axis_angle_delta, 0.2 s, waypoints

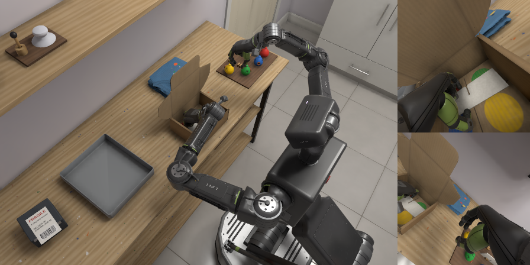R 475 -271 1020, 1 0 -100, 99 14 1, 24, tips 15 27 124, 23 66 126, 6 66 125, -10 40 66, -22 39 59. L 516 -23 802, 0 0 -100, -100 -2 0, 33, tips 15 -14 109, 16 -80 110, 6 -44 75, -10 -40 66, -21 -39 59. Base. Camera -9 694 2015, 33 -47 -82, -80 -61 3

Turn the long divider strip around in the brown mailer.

right position: 0.0 0.0 0.0; gripper: 2.4; thumb: 0.0 0.0 0.0; index: 0.0 0.0 0.0; middle: 0.0 0.0 0.0; ring: 0.0 0.0 0.0; little: 0.0 0.0 0.0
left position: 0.0 0.1 -0.3; rotation: 0.06 1.00 0.00 0.7; gripper: 3.4; thumb: 0.0 0.0 0.1; index: 0.0 0.0 0.1; middle: 0.0 0.0 0.0; ring: 0.0 0.0 0.0; little: 0.0 0.0 0.0
base: 0.0 0.0 0.0
